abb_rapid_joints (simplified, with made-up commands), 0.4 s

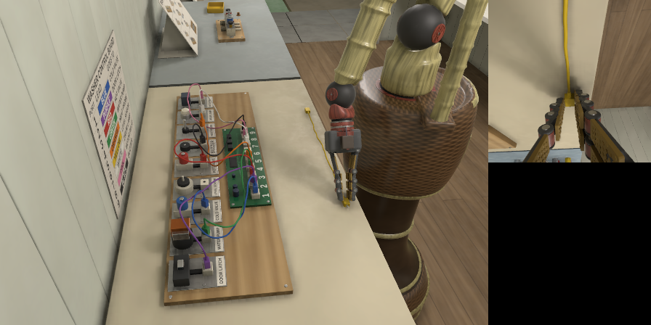R joints -42 -30 96 93 86 30 -141, 212 354 29, -14 55 -82, -97 -23 1, 16. Torso joints 292. Base. Camera 358 1230 807, 12 -78 -62, -99 -15 -1
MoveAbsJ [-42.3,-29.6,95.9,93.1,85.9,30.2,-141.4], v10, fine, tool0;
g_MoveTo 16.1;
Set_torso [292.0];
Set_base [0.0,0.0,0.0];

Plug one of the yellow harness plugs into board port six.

MoveAbsJ [-41.7,-30.3,92.8,96.0,83.5,30.6,-139.9], v40, fine, tool0;
g_MoveTo 0.0;
Set_base [0.0,-0.2,0.0];
